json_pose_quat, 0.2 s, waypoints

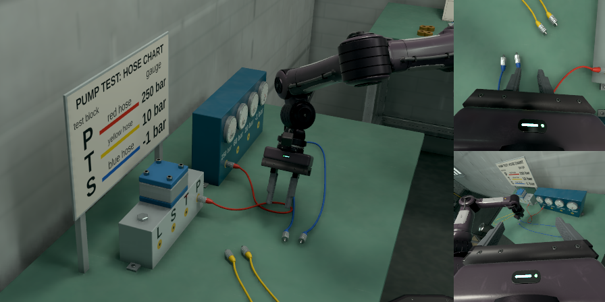R 361 -59 513, 44 75 -50, 66 -64 -38, 110. L 420 434 72, -6 48 -87, 99 12 0, 34. Base. Camera -76 1661 887, 41 -79 -46, -88 -48 4
{"right": {"position": [0.361, -0.059, 0.513], "rotation": [0.339, -0.829, -0.250, -0.369], "gripper": 0.110}, "left": {"position": [0.420, 0.434, 0.072], "rotation": [0.189, -0.641, -0.725, -0.167], "gripper": 0.034}, "base": [0.000, 0.000, 0.000]}

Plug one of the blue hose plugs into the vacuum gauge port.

{"right": {"position": [0.360, -0.060, 0.513]}, "left": {"position": [0.403, 0.427, 0.068], "rotation": [0.212, -0.559, -0.787, -0.149]}, "base": [0.000, 0.000, -0.001]}
